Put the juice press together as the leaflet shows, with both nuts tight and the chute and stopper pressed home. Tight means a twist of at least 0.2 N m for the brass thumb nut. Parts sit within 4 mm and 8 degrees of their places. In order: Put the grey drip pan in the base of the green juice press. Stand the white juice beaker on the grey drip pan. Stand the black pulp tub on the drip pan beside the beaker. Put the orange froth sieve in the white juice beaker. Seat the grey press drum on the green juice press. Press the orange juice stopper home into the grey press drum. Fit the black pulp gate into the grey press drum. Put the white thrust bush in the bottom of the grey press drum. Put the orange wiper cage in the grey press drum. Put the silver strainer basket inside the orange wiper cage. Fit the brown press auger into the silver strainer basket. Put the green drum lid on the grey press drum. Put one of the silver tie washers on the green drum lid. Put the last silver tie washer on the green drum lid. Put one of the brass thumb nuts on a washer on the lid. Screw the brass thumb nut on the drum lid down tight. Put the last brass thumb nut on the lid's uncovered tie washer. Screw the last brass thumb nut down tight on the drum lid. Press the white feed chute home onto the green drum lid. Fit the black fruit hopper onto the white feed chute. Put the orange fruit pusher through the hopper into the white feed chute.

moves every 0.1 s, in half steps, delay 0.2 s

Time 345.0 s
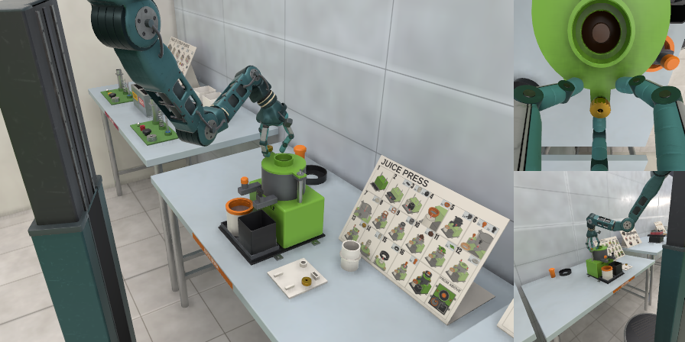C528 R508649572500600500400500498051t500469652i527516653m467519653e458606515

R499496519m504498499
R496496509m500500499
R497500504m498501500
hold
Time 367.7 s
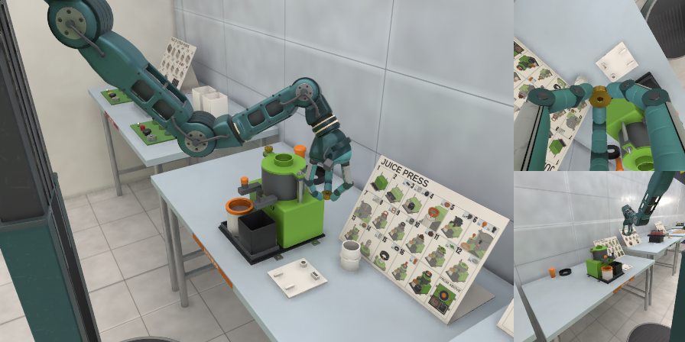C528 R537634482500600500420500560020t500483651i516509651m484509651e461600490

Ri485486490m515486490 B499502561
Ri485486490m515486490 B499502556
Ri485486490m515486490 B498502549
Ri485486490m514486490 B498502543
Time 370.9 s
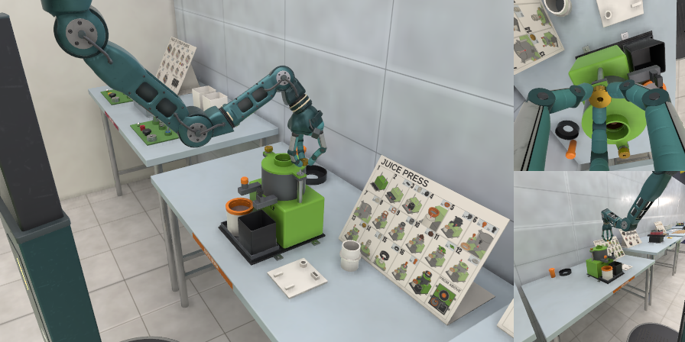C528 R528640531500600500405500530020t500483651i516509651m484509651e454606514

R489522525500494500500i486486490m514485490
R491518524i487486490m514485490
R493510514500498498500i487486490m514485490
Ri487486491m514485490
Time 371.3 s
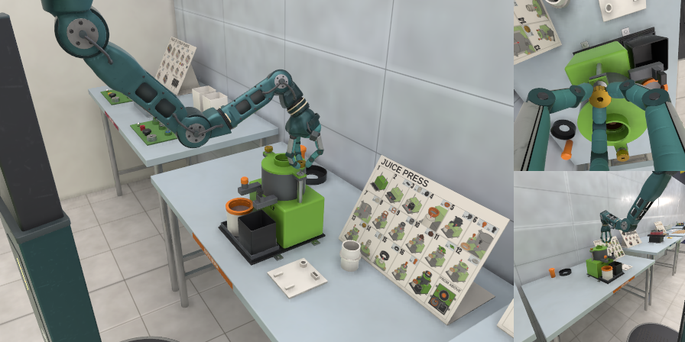C528 R526645536500600500404500527020t500483651i516509651m484509651e452607515

R500500500i487486491m514485490
Ri487486491m514485490
Ri487486491m514485490
R502500500i487486491m514485490
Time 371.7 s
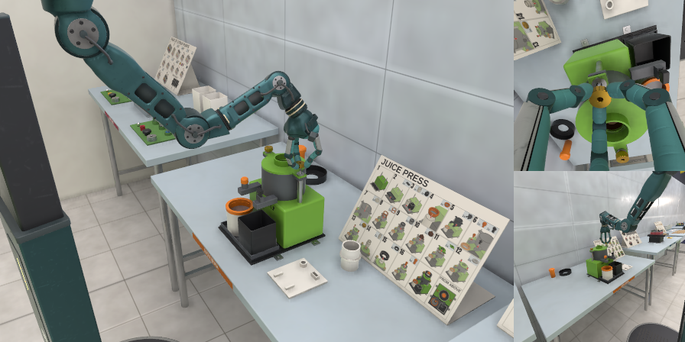C528 R525645536500600500404500526020t500483651i516509651m484509651e451608515

R504502500500500502500i487486491m513485490
R504504500i487486491m513485490
R502506500i487486491m513485490
R500510500i487486491m513485490
R498512500i487486491m513485490
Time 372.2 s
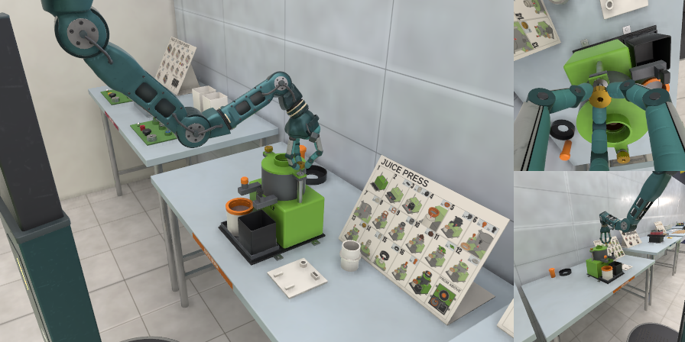C528 R526646536499600500404499526020t500483651i516509651m484509651e452607515

R498512500i487486491m513485491
R500510500i487486491m513485491
R500508500i487486491m513485491
Ri487486492m513485491
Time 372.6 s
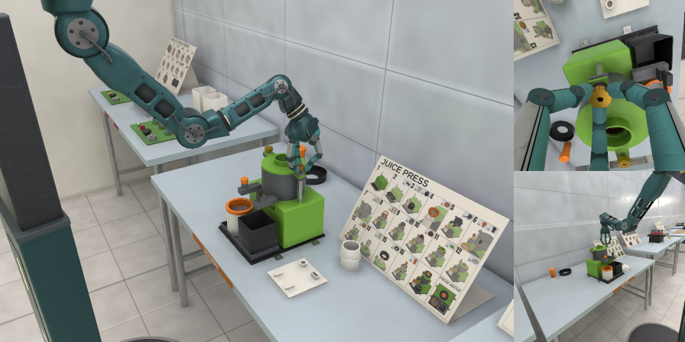C528 R526648536499600500404499526020t500483651i516509651m484509651e451608515

R500502500i487485491m513485491
Ri487485491m513485491
Ri487485491m513485491
Ri487485491m513485491
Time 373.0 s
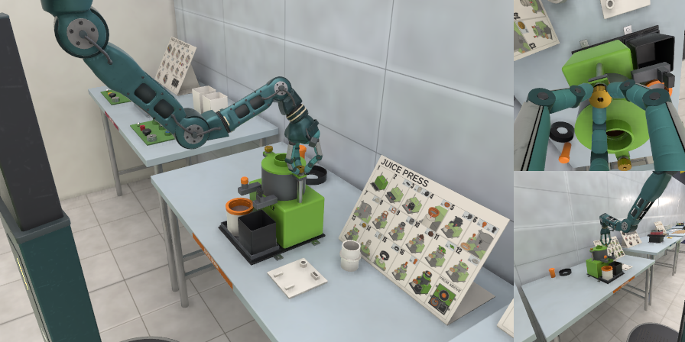C528 R526649536500600500404500526020t500483651i516509651m484509651e451608515

R500502500500502500500i487485491m513485491
R500502500500512500500i487485491m513485491
R500502500500526500500i487485491m513485491
R500502500500540500500i487485491m513485491
R500502500500550500500i487485491m513485491
R500502500500554500500i487485491m513485491
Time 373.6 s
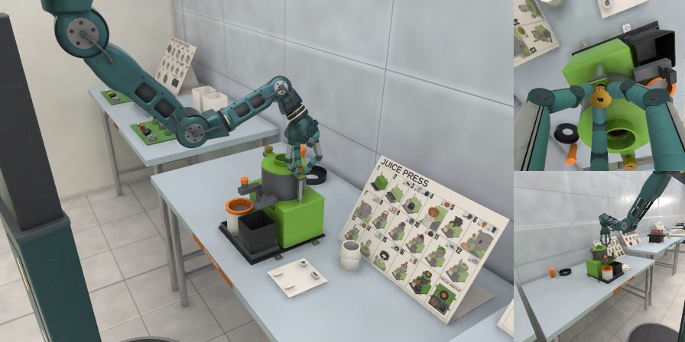C528 R526649536500600500408500539020t500483651i516509651m484509651e452607517

R502500500500554500500i487485491m513485491
R502500500498544500500i487485491m513485491
R502502500498530500500i487485491m513485491
R502500500500514500500i487485491m513485491
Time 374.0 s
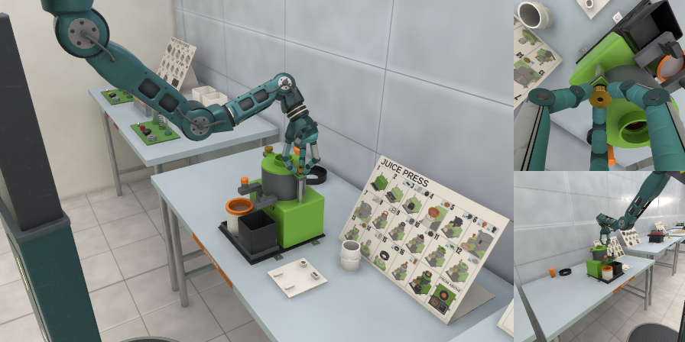C528 R526649536500600501430500571020t500483651i516510651m484509651e456602520

Ri487485491m513485491
Ri487485491m513485491
Ri487485491m513485491
Rt500510495i490491494m510490494
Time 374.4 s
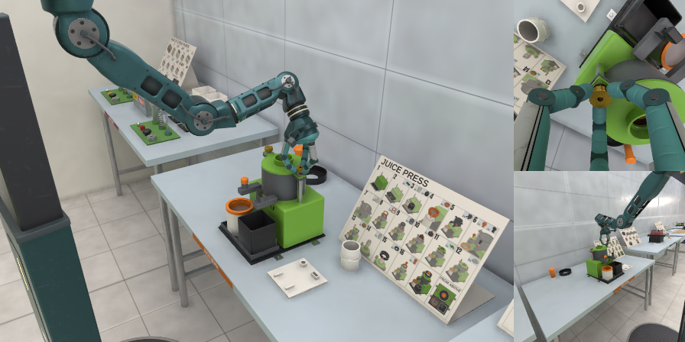C528 R526649536500600500437500578022t500482651i517510651m483510651e457601521

Rt500503499i497497499m503497499
Rt500499500i501500500m499500500
R500502500t500499500m499501500
Rt500498500i501501500m499501500
Rt500498500i502501500m498501500
Rt500492500i506503500m494503500
Rt500490501i509505501m492505501
Rt500491501i507504501
hold
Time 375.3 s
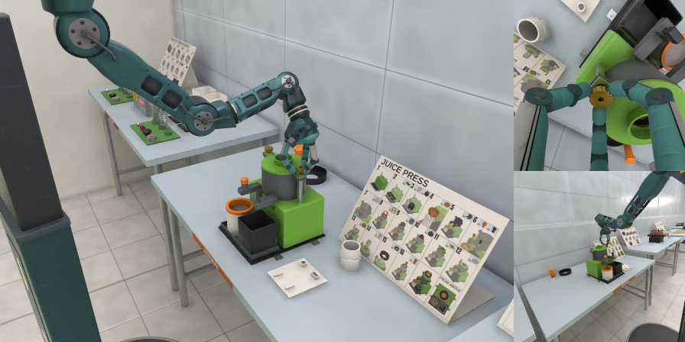C528 R526649536500600500437500578032t500477651i521512651m479512651e456601521

Rt500497500
Rm499501500
R504500494t500499500
R517500477
R532500466
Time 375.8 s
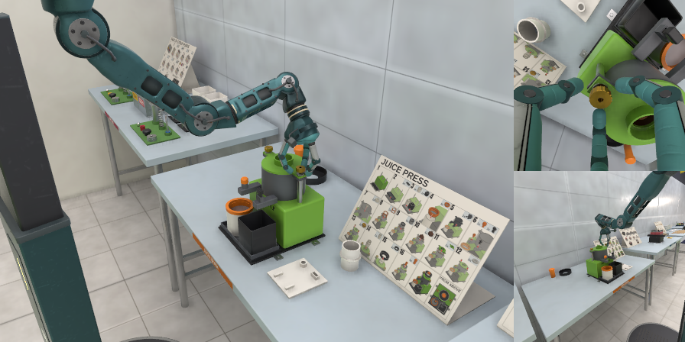C528 R526649536500600500437500578045t500469652i527515652m474515652e457601520

R535500484
R527500511
R504500530
R486500535500500500500
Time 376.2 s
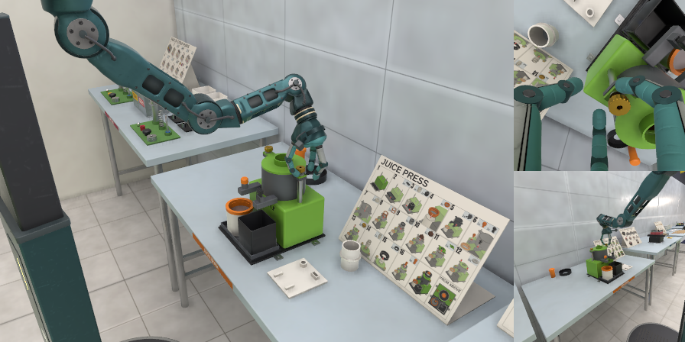C528 R532649532500600500437500578046t500469652i527515652m473515652e461597520

R492498546
R499498552i495497499
R477500549i492495498
R454502530i490494497
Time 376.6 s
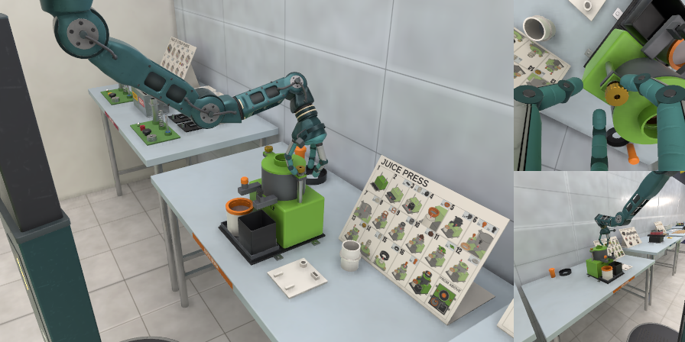C528 R531649538499600500437499577052t500469652i534520654m473515652e462595524

R456502494i497498499
R470498470i501500500
R464500470i502501501
R457500478t500506499
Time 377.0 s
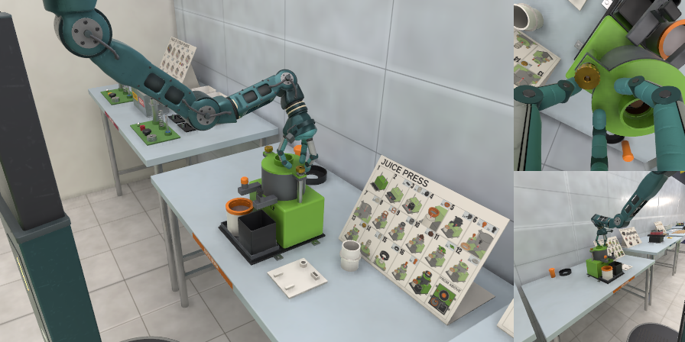C528 R525649543501600501437500577047t500465653i525515652m473515652e455602523

R474500463
R499500448t500508498
R524502463t500502500
R539502486t500499500
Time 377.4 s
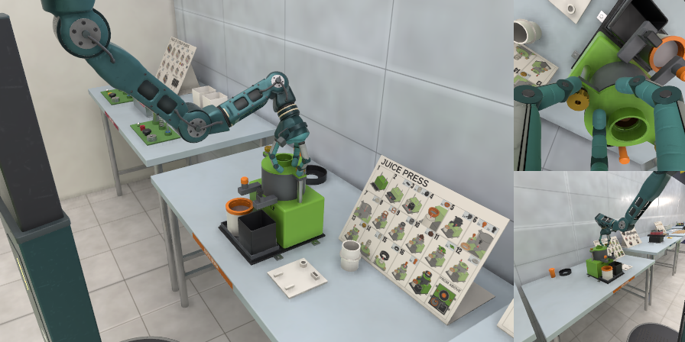C528 R519649534500600500437500578046t500469652i527516652m473515652e451607518

R543500480
R541502474
R548502495m508495498
R547498527m509495498
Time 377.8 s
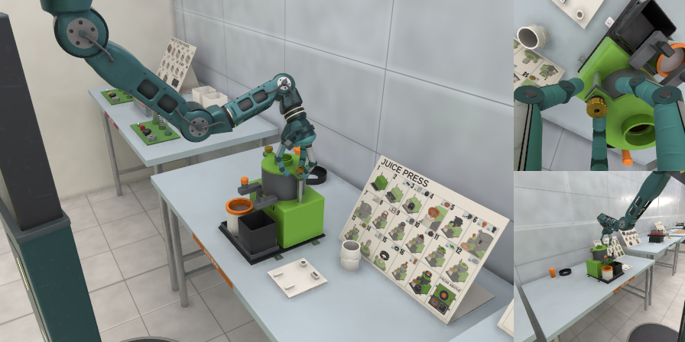C528 R525649531500600501436499577051t500469652i527516652m466520654e456603517

R518496541m502499500
R490500542
R492500546
R499500552
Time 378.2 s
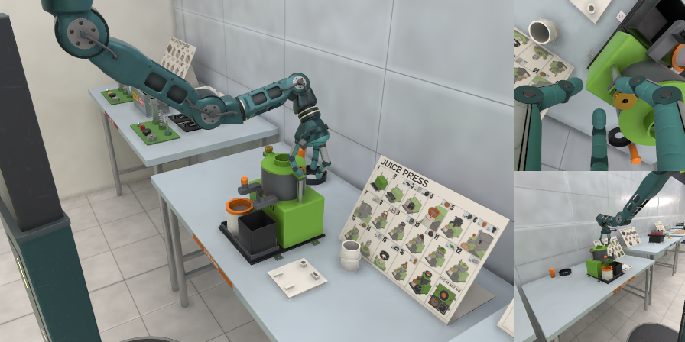C528 R532649534499600499437500578047t500469652i529517653m474515652e461597521

R480500547i492496498
R454502530i491495498
R456502494i497498499
R470498470i501500500
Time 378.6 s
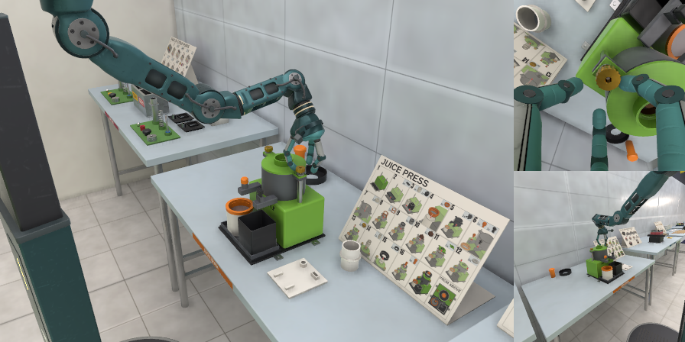C528 R528649544500600500437500578046t500469652i528516652m474515652e458598525

R464500468
R457500476t500506499
R474500463t500508498
R499500448t500508498
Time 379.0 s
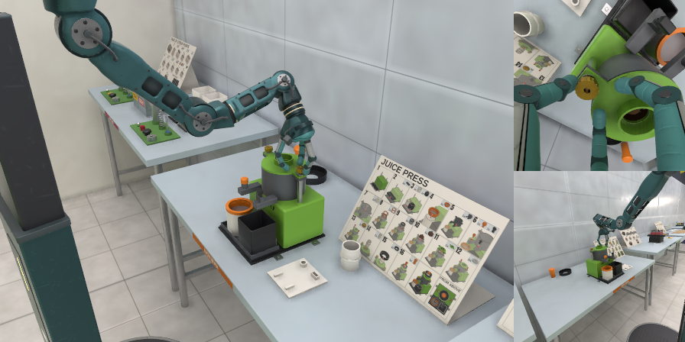C528 R521649539500600500437500578049t500463653i527515652m474515652e452605521

R526500463t500501500
R539502486
R543500480t500498501
R541502474
